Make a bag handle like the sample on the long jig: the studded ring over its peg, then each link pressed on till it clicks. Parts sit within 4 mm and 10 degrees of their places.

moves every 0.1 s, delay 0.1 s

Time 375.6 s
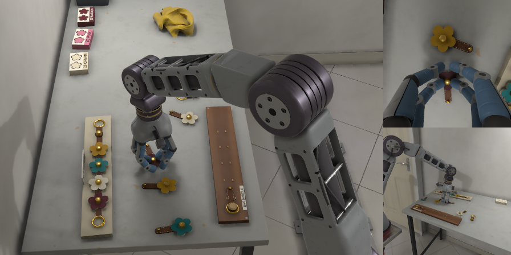C546 R481736450504599489407500463005t518490647i518511647m482513647r482488647e544637400

Rt500504500i500495500m500501500r500499500
Rt500502499i500497498m500495498r500505498
Rt500504497i500492496m500489496r500511496
Rt500502498i500496497m500493498r500507498
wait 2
R500495500i500497499
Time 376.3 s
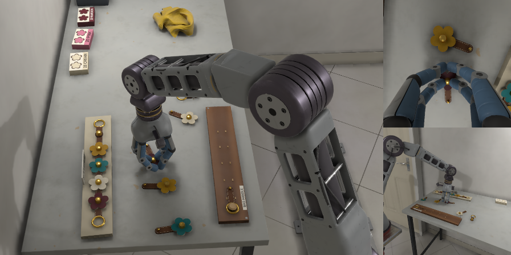C546 R481736450504599489407500463000t518494646i518507646m482512646r482489647e544637400

R501489499
R507481496500502500500
R516478492500504500500
R532481483500507500500
R545487476500509500500
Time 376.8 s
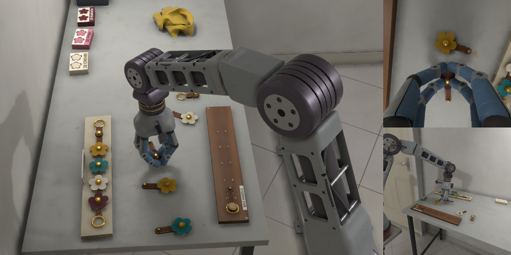C546 R484730448504599489406500466000t518494646i518507646m482512647r482489647e548634397

R553493471500510500500
R555497470499511500500
R556500470499511500500
R554501471500511499500
R546504475500510499500
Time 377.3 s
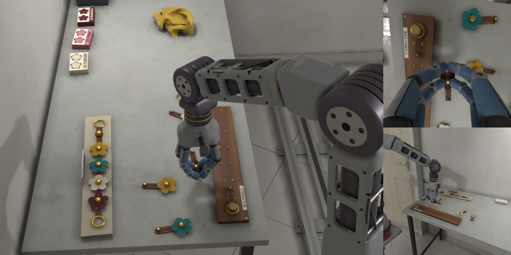C546 R510726434501599488401499483000t518494646i518507646m482512647r482489647e569626380

R537507480500508499500
R522508488
R509506495
R502503499
hold
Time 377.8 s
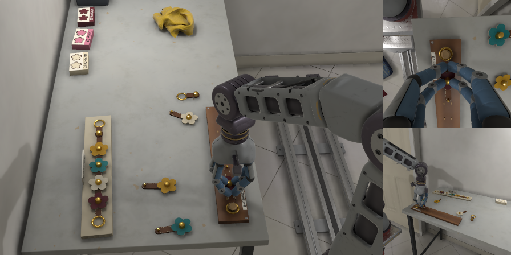C546 R526730426500599488400500495000t518494646i518507646m482511647r482489647e580625369

hold
hold
R500502500500501500500
R500504500500502500500
R500506500
R500508500
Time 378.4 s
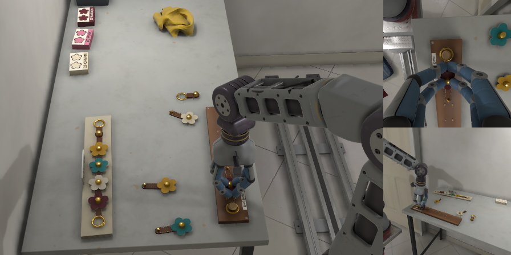C546 R527730425501599488400500496000t518494646i518507646m482511647r482489647e580625369

R500510500
R500512500
R500515499
R500521499
R500520499
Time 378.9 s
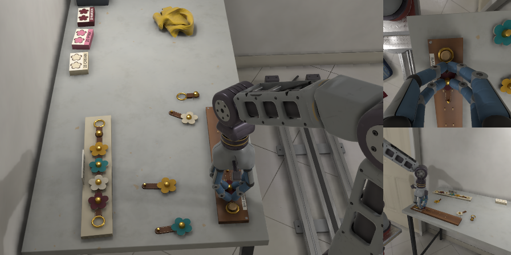C546 R526734426500599489400500496000t518494646i518507646m482511645r482489646e579625370

R501518499
R501509499
R500501500
R500499500
R500498500
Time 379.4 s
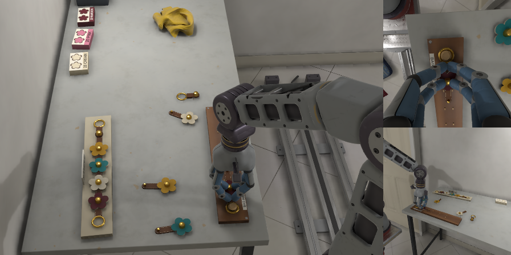C546 R526734426500600490400500496000t518494646i518507646m482512646r482489646e579625369

R500498500
R500498500
hold
R500499500
hold
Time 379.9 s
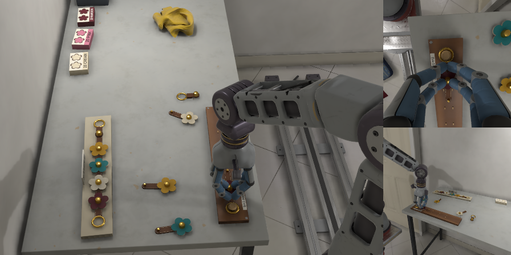C546 R526733426500599488400500496000t518494646i518507646m482510646r482491646e579625370

hold
R500502500
R500504500
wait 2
Rm500497499
Rt500499499i500500499m500500499r500501499
R500503500499500500500t500493500i500506500m500504500r500496500
Rt500490501i500509501m500507501r500492501
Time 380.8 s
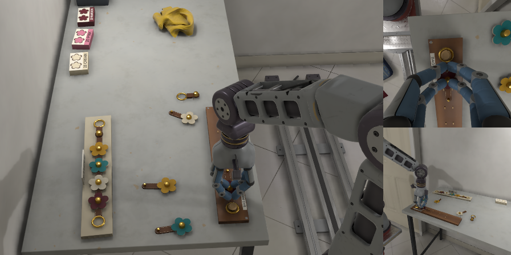C546 R526733426500599489400500496000t518493646i518507646m482509645r482491646e579625370

Rt500491501i500509501m500508502r500491502
Rm500507502r500492502
Rm500503500r500497500
Rm500502500
hold
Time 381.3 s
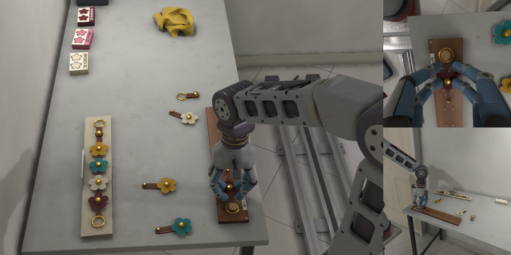C546 R526733426500599488400500496018t518483647i518517647m482517646r482483647e579625370

R500498500m500500501
R500496500m500499500
R500496500m500499500
hold
hold
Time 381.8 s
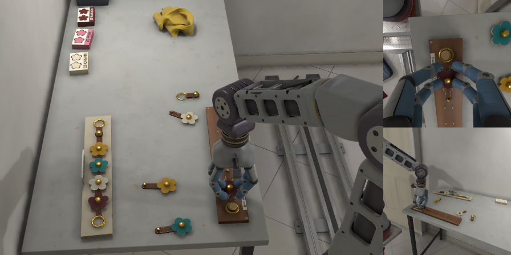C546 R526732426500599488400500496018t518483647i518517647m482517647r482483646e579625370

hold
R500503500
R500505499
R500504499
hold
hold
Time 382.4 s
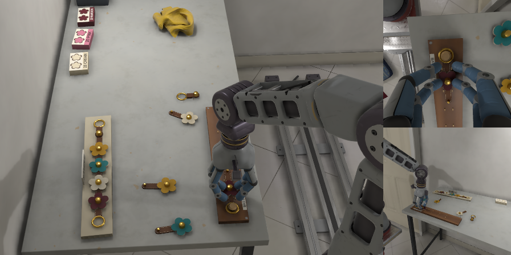C546 R526734425500599488400500496018t518483647i518517647m482517646r482483646e579625370

Rt500503500i500497500m500497500r500503500
Rt500505500i500495500m500495500r500504500
Rt500505500r500504500
Rt500505500i500495500m500495500r500504500
Rt500505500i500495500m500495500r500504500
Rt500505500i500495500m500500501r500504500
Rt500505500i500495500m500501500r500499500
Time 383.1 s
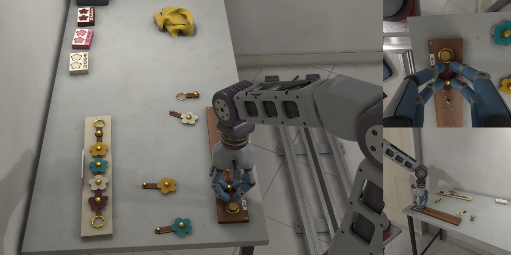C546 R526733425500599488400500496005t518490647i518511647m482512647r482487647e579625370

Rt500503500i500497500m500498500r500501500
Rt500502498i500495497m500493497r500506497
Rt500504497i500492496m500489496r500510496
Ri500493496
Rt500502499i500497499m500494498r500505499
hold
R500500500
R500498500r500505498
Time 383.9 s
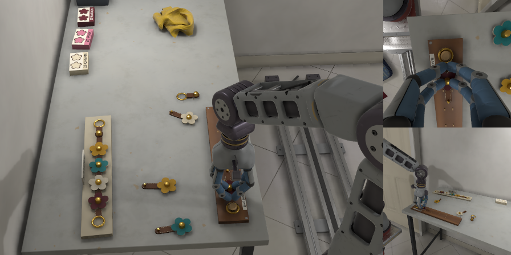C546 R526733425500599488400500496000t518493646i518506646m482511647r482488647e579625370

R500497500
hold
hold
hold
R500502500t500501500i500498499m500496499r500504499
